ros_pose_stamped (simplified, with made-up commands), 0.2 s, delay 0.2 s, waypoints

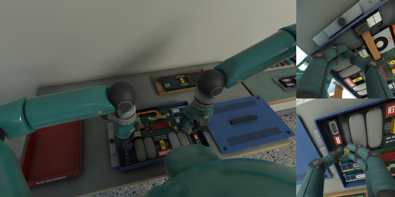R 329 -118 43, 0 1 -100, 20 98 1, 5, tips 0 -12 145, 12 11 147, -12 10 147. L 331 116 47, 0 1 -100, 80 -60 0, 0, tips 0 6 144, 12 -6 146, -12 -7 146. Base. Camera 49 127 592, 63 -17 -76, -24 -97 2
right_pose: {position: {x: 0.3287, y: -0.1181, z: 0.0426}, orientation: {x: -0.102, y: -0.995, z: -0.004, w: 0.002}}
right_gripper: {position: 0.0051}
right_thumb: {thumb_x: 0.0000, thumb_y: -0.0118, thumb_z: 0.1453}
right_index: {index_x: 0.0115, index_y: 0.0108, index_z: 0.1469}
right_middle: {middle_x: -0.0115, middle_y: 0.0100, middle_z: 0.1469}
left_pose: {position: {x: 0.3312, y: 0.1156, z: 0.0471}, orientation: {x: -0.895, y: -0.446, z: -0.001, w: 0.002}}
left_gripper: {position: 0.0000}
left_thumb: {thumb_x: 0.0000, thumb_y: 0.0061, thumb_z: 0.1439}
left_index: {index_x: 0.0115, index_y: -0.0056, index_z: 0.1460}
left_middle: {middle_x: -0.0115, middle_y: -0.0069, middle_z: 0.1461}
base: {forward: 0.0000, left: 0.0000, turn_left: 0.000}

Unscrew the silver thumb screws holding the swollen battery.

right_pose: {position: {x: 0.3288, y: -0.1178, z: 0.0425}, orientation: {x: -0.102, y: -0.995, z: -0.005, w: 0.002}}
right_gripper: {position: 0.0000}
right_thumb: {thumb_x: 0.0000, thumb_y: -0.0061, thumb_z: 0.1434}
right_index: {index_x: 0.0115, index_y: 0.0065, index_z: 0.1448}
right_middle: {middle_x: -0.0115, middle_y: 0.0077, middle_z: 0.1462}
left_pose: {position: {x: 0.3312, y: 0.1150, z: 0.0470}, orientation: {x: -0.755, y: -0.656, z: -0.001, w: 0.002}}
left_gripper: {position: 0.0002}
left_thumb: {thumb_x: 0.0000, thumb_y: 0.0033, thumb_z: 0.1428}
left_index: {index_x: 0.0115, index_y: -0.0023, index_z: 0.1443}
left_middle: {middle_x: -0.0115, middle_y: -0.0048, middle_z: 0.1449}
base: {forward: -0.0008, left: -0.0001, turn_left: 0.000}
